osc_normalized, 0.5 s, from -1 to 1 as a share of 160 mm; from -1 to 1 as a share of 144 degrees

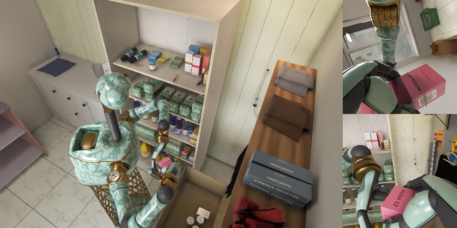R 294 -171 1313, -43 62 -65, 82 57 0, 44, tips 13 11 105, 17 67 105, 3 67 105. L 293 -170 1271, 49 -69 -53, 81 58 0, 59, tips 13 -4 105, 18 -75 105, 4 -75 105. Camera 299 -619 2098, 3 69 -72, 100 -4 1

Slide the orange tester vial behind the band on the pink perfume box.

[-0.003, 0.005, 0.001, 0.000, 0.000, 0.000, 0.27, 0.000, 0.000, 0.000, 0.000, 0.000, 0.000, 0.000, 0.000, 0.000, -0.161, 0.229, 0.080, 0.000, 0.000, 0.000, -0.69, 0.000, 0.018, 0.000, 0.000, -0.015, 0.000, 0.000, -0.015, 0.000]
